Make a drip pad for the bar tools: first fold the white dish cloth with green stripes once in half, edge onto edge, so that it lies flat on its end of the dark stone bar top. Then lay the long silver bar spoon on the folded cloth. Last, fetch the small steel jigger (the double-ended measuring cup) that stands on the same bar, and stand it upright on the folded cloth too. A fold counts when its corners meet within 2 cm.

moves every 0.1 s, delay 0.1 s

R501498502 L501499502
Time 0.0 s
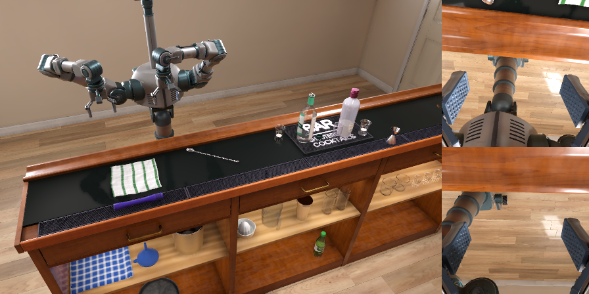C538 R364707580500600500408500461096e300666624 L438696590500600501408501461096e494657646

B502495500
B507483500
B513468500
B517457500
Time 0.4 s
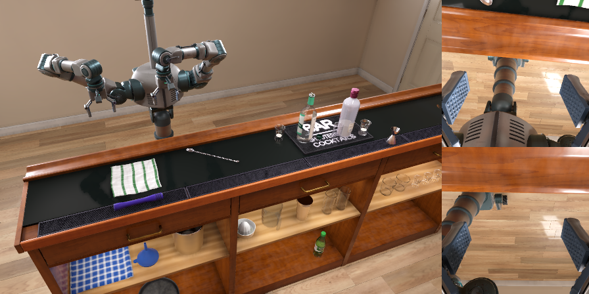C538 R363706578499600500408499461096e297666622 L438695589500600500408500461096e491657643

B518452500
B517456500
B513467500
B507484500
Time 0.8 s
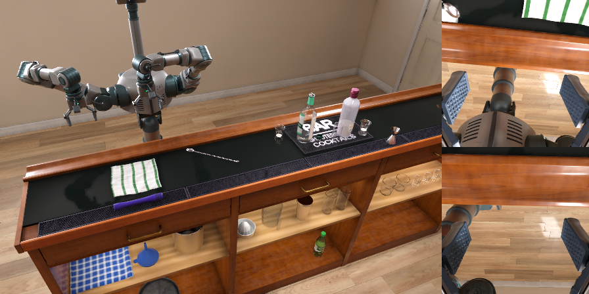C538 R342708559501600501408502461096e279667605 L415696569502600502408502461096e473657626

hold
R519492513
hold
hold
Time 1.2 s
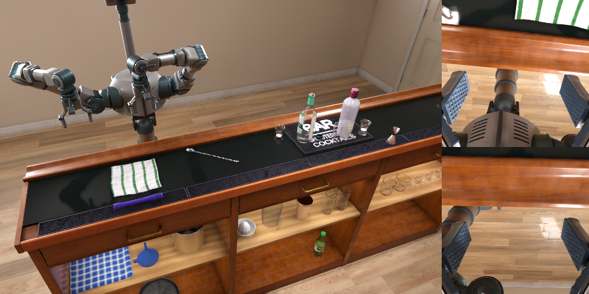C538 R344707561500600501408500461096e282664604 L419695571501600501408501461096e477657628

hold
hold
hold
hold
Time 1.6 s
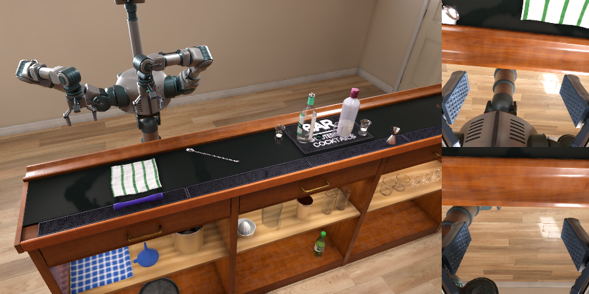C538 R345707560500600501408500461096e280666604 L419696571500600501408501461096e473657626

hold
R507504501500507500495 L503506502500507500495 B500500500
R514509500500513501489 L506514502500514501489
R516513499500517501500 L505519500500517501500
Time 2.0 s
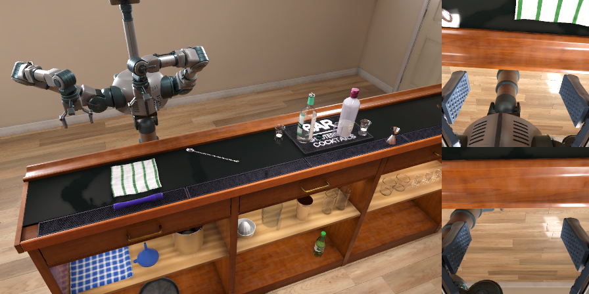C538 R345709559500600501405500470086e281664604 L417699570501600501404501470086e475659624

R514515497499519500493 L503520499499518500493
R512516497499519500500 L500520499499519500500
R511516497499519499493 L498520499500519500493e502512490
R510516497500519499500 L498520498500519500500e502512490
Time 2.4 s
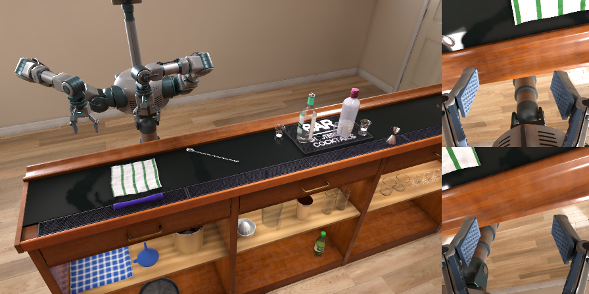C538 R351717558500600500400500498073e285661603 L418708569501600501400501498072e478664621

R511516497500519500494 L499521498500519500494e504513490
R512516497500519500500 L500521498500519500500
R512516497499519500493e508501487 L501520499500519500493
R512516498499519499500e505506484 L501520499500519501500
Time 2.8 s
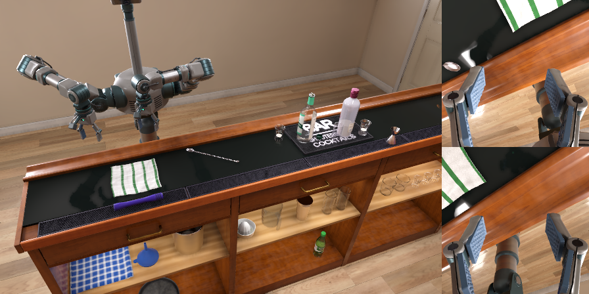C538 R355724555499600500404499527060e290658599 L418718567501600501404501526060e480670617

R512516498499519499494e505507483 L500520499499519501494
R512515497500519500500e508506483 L500520499499519500500
R512515497500519500494e508507482 L500520499500519500494
R513516497499519499500e510503485 L501520499500519500500
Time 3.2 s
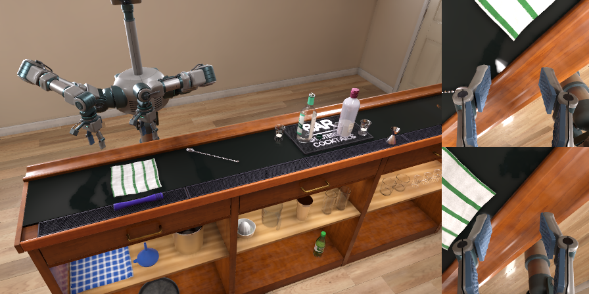C538 R360732554499600501415499553049e293660593 L418727566500600501415500553048e482676613

R512516497499519499493e510503485 L501520499499519500493
R512516498500519500500e508508482 L500520499499519500500
R512516498500519500494e508509482 L500520499500519500494
R512516497499519499500e508510483 L500521498500519500500
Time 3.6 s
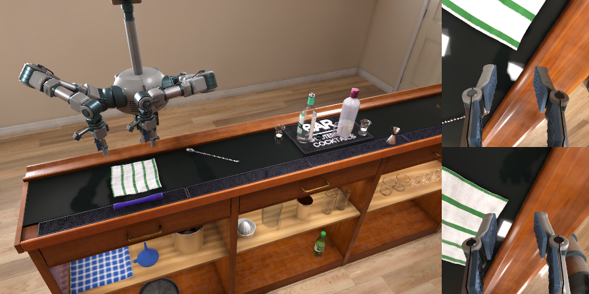C538 R365739552499600500431499573039e296661588 L418736565501600500431500572039e483681611

R512515497499519499494e509508484 L500521498500519501494
R512516497500519500500e509510482 L500521499500519501500
R512516497500519500494e511509483 L501519499499519500494
R511515498500518500500e510509485 L501518499499518500500
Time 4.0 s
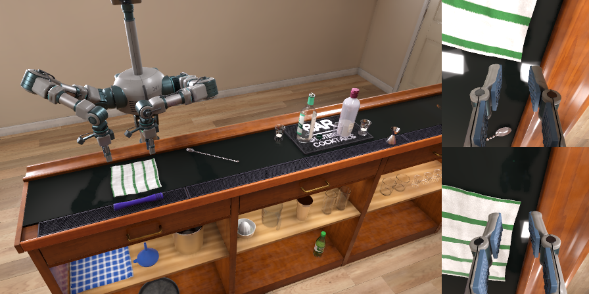C538 R370747550499600500458499591024e302666579 L418746563500600500458500591024e484689608

R509512499499515499500e507509487 L500516499500515500500
R506506500499509499500e504507491 L500509501500509500500
R502501501 L500502502
hold
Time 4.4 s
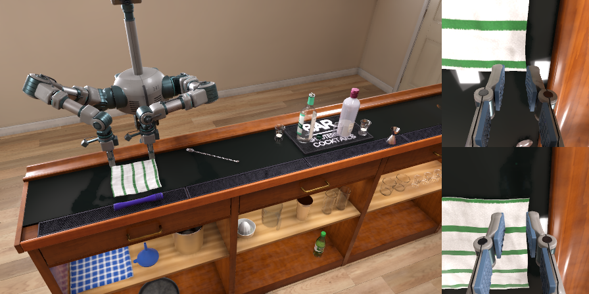C538 R373751549500600500471500596024e303668576 L417751563500600501471499596024e484692606

hold
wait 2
R501498502 L501498502
R501497503 L502497503
hold
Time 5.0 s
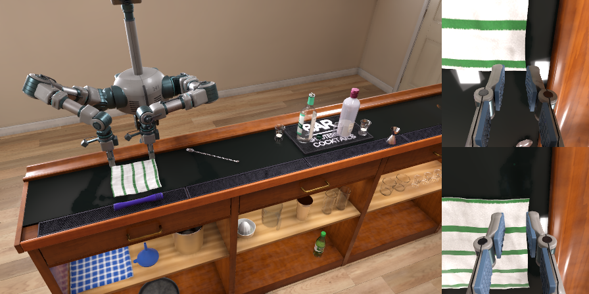C538 R373751549500600500471500596024e303668576 L418751563500600500471500596024e484692607

hold
hold
R500507503 L497507501
R499516505 L495516501
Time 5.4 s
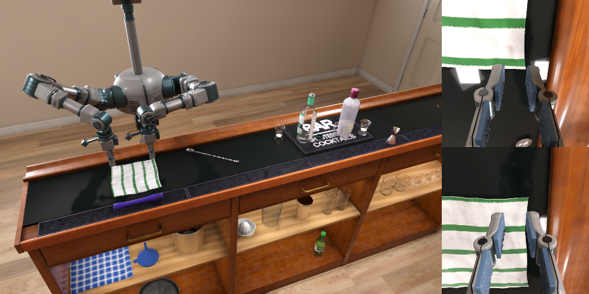C538 R373752550500600500471500596024e303668576 L417752563500600500471500596024e484693606

R498519506500499501500 L496519501499499500500
R499516504 L498517501
R500514503e501510492 L499514501
R500513502e499513491 L500512502
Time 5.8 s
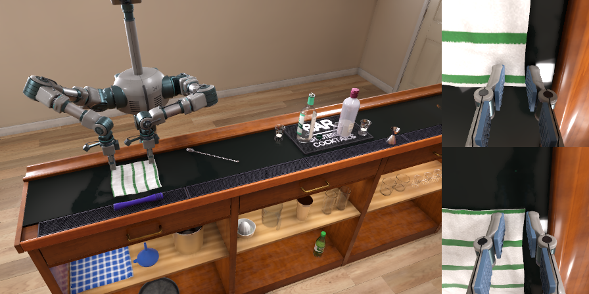C538 R372760551499600500470500595024e304670573 L416759563500600499470501595024e483696605

R500507502 L500512503
R500507502
R500507501502500500500
hold
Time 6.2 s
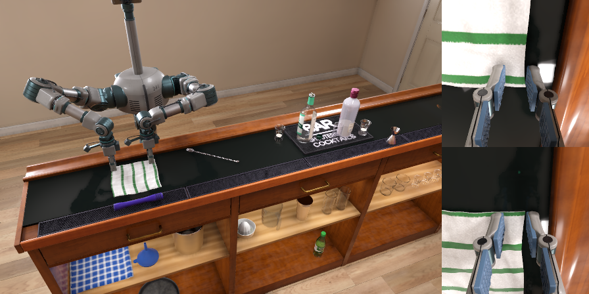C538 R372760551500600498470502595025e304671572 L416759563501600498470503595025e483696605

R500507501502500500491 L500512501503500501490
R500506500 L501510500
R501505498503500501490 L501509499502501501490
R501505498503500501493 L502507499502501501493
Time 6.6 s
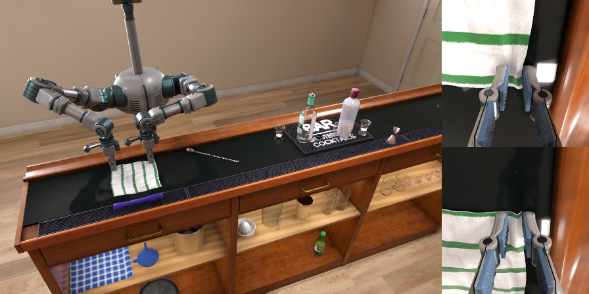C538 R372760550500600498470501595012e304672572 L416759562501600498470502595013e483696605

R501504498502500501494 L502506498502500501493
R501503498 L502504498
R501502498501500500500 L502502498
hold
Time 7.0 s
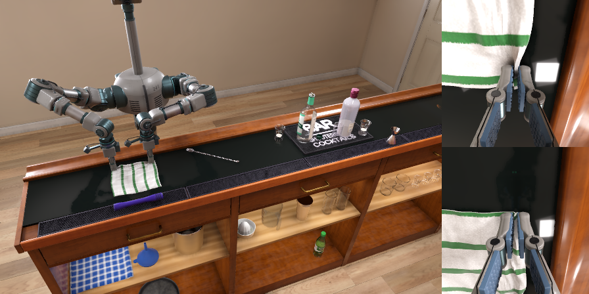C538 R373760549499600500470500595004e305672572 L416759561501600499470501595004e482697604

L501502499500500501495
L501502500
R500502500
hold
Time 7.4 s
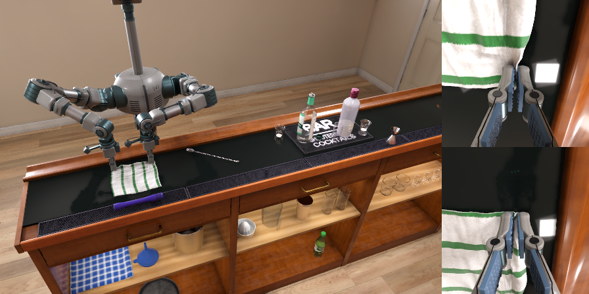C538 R373760549500600500470500595004e305672572 L417759560500600499470501595002e483697604

hold
R501493498 L502493499
R502483496 L503484496e497491501
R504475491499500500495 L504475491
R505472487498500499500 L505472486498500499500
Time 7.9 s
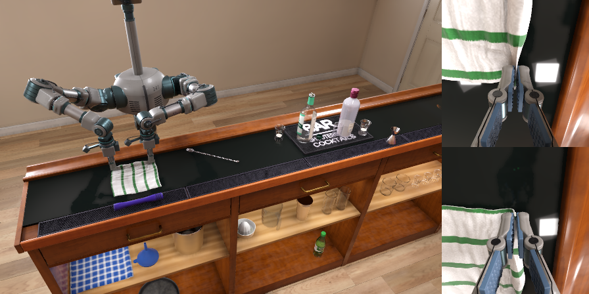C538 R374755546500600500470500595002e305670573 L417753558500600500470500595002e482694605

R508475478497500499500 L509475477496500498500
R511481469495500499500e510504492 L512482469494500498500
R514490464493500498500e510512486 L513490463493500498500
R513497463493500497500e511512486 L513496463493500498500
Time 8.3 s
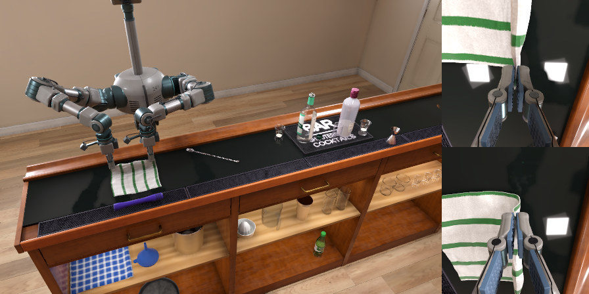C538 R378747533502600493470507595002e308671570 L421746545502600493470507595002e478692604

R510500469494500498500e512507490 L511500469493500498500
R507501479495500499500e510505493 L508501479494500498500
R505500490496500499500 L505500490
hold
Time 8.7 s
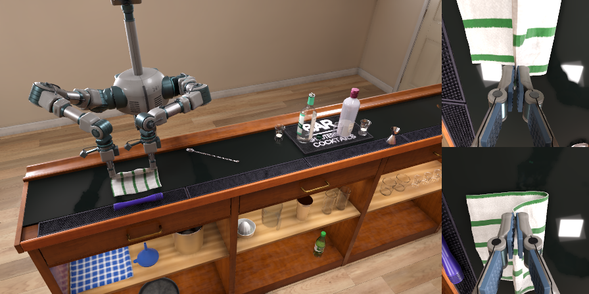C538 R381748523503599487470513595002e311673568 L425746535504599487470514594002e475693603

L500499502
hold
hold
hold
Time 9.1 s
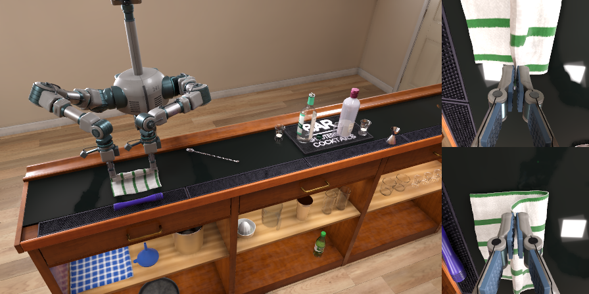C538 R381748522504599486470514594002e311673568 L425746534505599486470515594002e475693603

hold
L500499502
hold
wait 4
R502501495498500499500 L502502496498500500500
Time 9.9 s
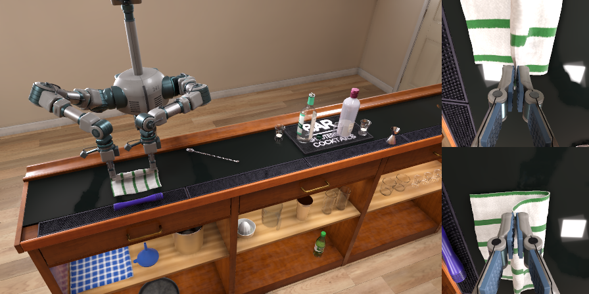C538 R381748522504599486470514594002e311673568 L425746534505599486470515594002e475693602

R505505488496500499500 L505505489496500499500
R507510481494500498500 L507509482494500498500
R508512477493500498500 L508512478493500498500e492507495
R507512479495500498500 L508513479494500498500
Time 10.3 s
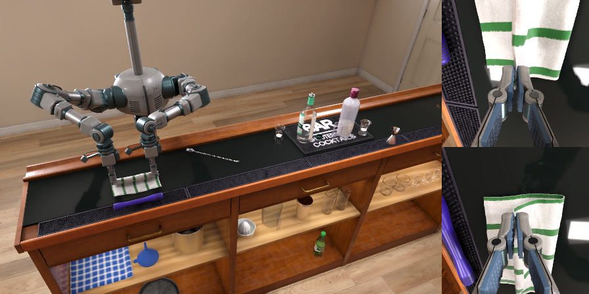C538 R383751516506598480471520593002e313674566 L426750528506598480471521593002e474695601

R506512484 L506511483
R505511488 L505510487
R504509490499500500512 L504509491499500500512
R503505495 L503505496
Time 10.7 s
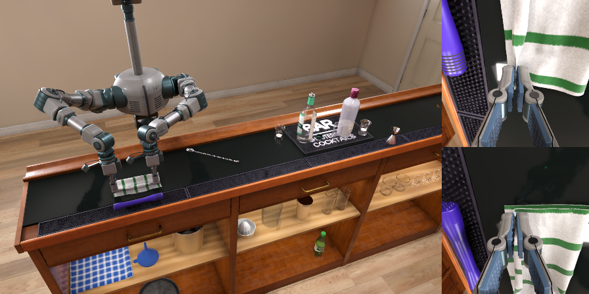C538 R385757508507597478471523593003e318678562 L429756520507597477471524593005e470700599

hold
hold
R500497502 L500497502
R502497498 L501497498
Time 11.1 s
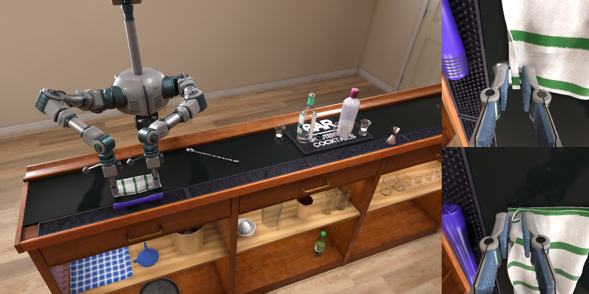C538 R385758507507597477471524593014e319678562 L429756519507597477471525593014e470700599

R503497494 L503497494
R503500493 L504500493
R503503494 L504503494
R502505497 L502505497
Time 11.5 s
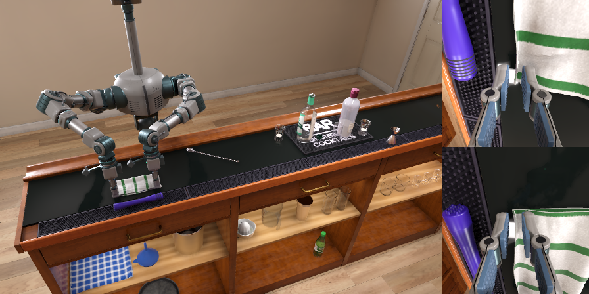C538 R386758504507597477471524593014e320679561 L430757516507597477471524593014e468701598

R501505500 L501506500
R500504501
R501502500 L501502501
R501495500 L501495500
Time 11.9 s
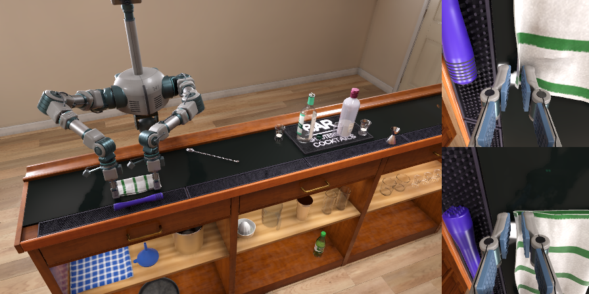C538 R387759504507597477471524593014e322680560 L430758516508597476471525592013e467703598

R500485501500500500517 L501485501500500500517
R499474505 L500474505
R498467510500500500530e493492506 L498467510500500500528e498483503
R498469512 L498469512e498484504
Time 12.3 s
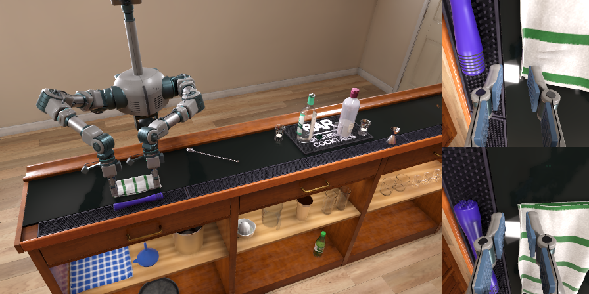C538 R386750505507597477471524593041e319676562 L430749517507597477471524593043e467698599

R498476510 L498477510e498490503
R499488505 L499488506e497498500
R501495501 L501495502e496500499
hold
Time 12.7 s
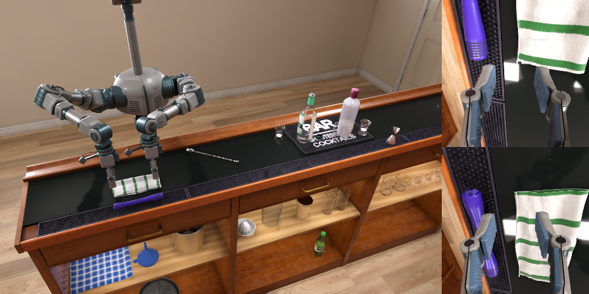C538 R386744507507597477471524593044e318674564 L429743519508597477471524593043e468694600

hold
R497496509 L507499509501503500500
R493493517501500501503 L516499517502506500500
R489489526503500501500 L528498526503509500500
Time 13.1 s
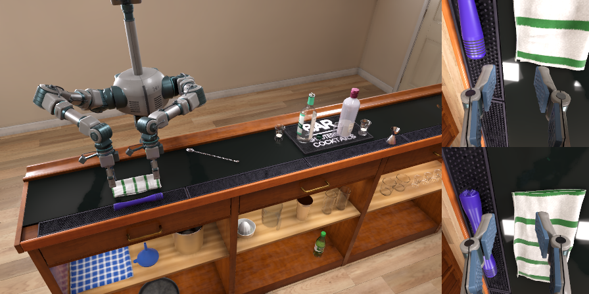C538 R384744508507597478471523593044e317674565 L431743521507597478474523594043e469694600

R486486532505500502500 L535498533504512500500
R484485536505500502500 L540499537505513500500e543498522
R483485538505500502505 L541500539506514500500
R481485538505500502500 L541499539506514500500
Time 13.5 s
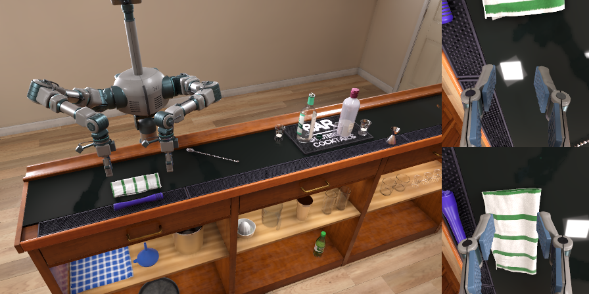C538 R377738524505599484470516594052e307670572 L448743536503598483493517598043e492693611

R481485538506500502500 L541499538507515500500
R482485538506500502500 L542500537507515500500e533504528
R482485537506500502500 L541500538506514500500e530502529
R482485537506500502500 L541499538506514499500
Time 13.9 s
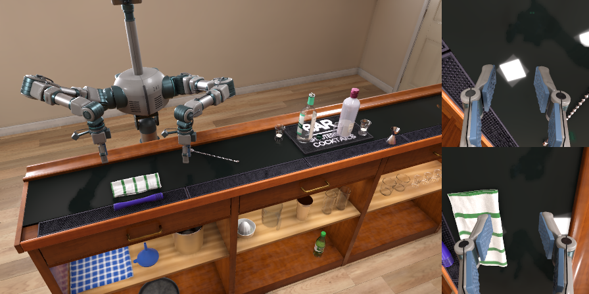C538 R371733538503600491470510595052e299669577 L464744550500600490512510599043e505694621

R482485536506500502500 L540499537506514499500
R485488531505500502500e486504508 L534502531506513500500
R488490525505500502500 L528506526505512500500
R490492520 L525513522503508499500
